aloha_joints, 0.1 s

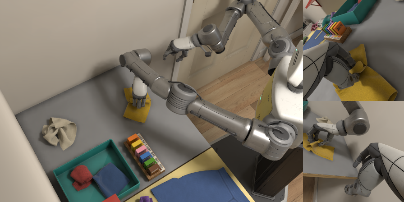R joints 51 72 -59 142 26 -65 73, 570 -185 119, 29 10 -95, 90 31 31, 34, tips 13 16 134, 16 86 135, 7 47 80, -11 43 71. L joints 96 11 -106 36 -81 105 -34, 681 37 15, 0 1 -100, 28 -96 -1, 9, tips 17 -42 132, 24 -66 134, 6 -69 134, -11 -67 131. Torso joints 577. Base. Camera 452 919 1504, 9 -52 -85, -96 -26 6
[1.679, 0.188, -1.845, 0.634, -1.412, 1.835, -0.600, 0.08, 0.017, -0.042, 0.132, 0.024, -0.066, 0.134, 0.006, -0.069, 0.134, -0.011, -0.067, 0.131, 0.883, 1.264, -1.025, 2.482, 0.451, -1.135, 1.278, 0.33, 0.013, 0.016, 0.134, 0.016, 0.086, 0.135, 0.007, 0.047, 0.080, -0.011, 0.043, 0.071, 0.577, 0.000, 0.000, 0.000]

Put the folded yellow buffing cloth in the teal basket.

[1.673, 0.184, -1.846, 0.626, -1.413, 1.830, -0.605, 0.17, 0.016, -0.037, 0.133, 0.025, -0.069, 0.135, 0.006, -0.069, 0.135, -0.011, -0.068, 0.131, 0.884, 1.263, -1.026, 2.479, 0.452, -1.134, 1.277, 0.33, 0.013, 0.016, 0.134, 0.016, 0.086, 0.135, 0.007, 0.047, 0.080, -0.011, 0.043, 0.072, 0.577, 0.000, 0.000, 0.000]
